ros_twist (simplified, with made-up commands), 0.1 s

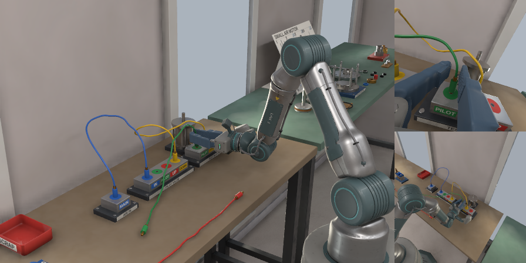R 566 -370 943, 96 -29 -3, -29 -96 0, 21. Camera 169 1268 1664, 21 -90 -39, -97 -23 0

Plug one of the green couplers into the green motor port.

twist: {linear: {x: 0.007, y: 0.012, z: -0.004}, angular: {x: 0.00, y: 0.00, z: 0.00}}
gripper: {position: 0.012}
